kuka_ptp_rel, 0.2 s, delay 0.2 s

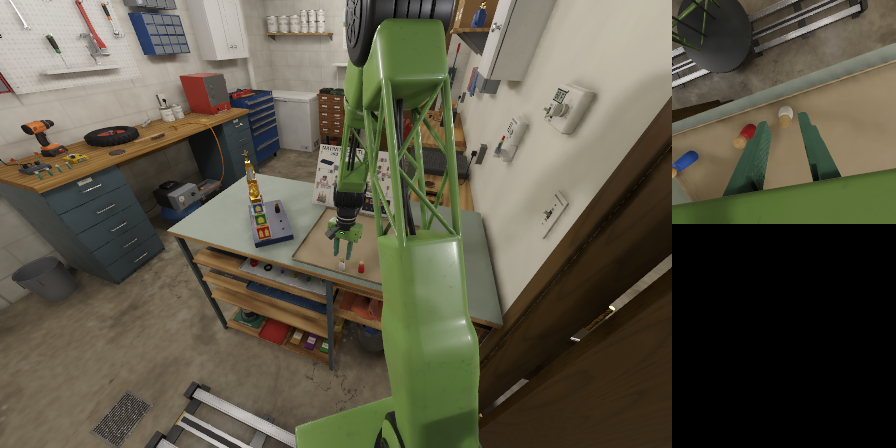R joints 3 29 130 12 30 -155, 612 0 66, -14 11 -98, 63 78 0, 36. Torso joints 637. Base. Head -14 38. Camera 23 173 691, 77 -20 -61, -25 -97 0

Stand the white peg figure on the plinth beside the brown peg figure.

PTP_REL {A1 0.00, A2 1.64, A3 0.45, A4 0.95, A5 -2.02, A6 -1.07}
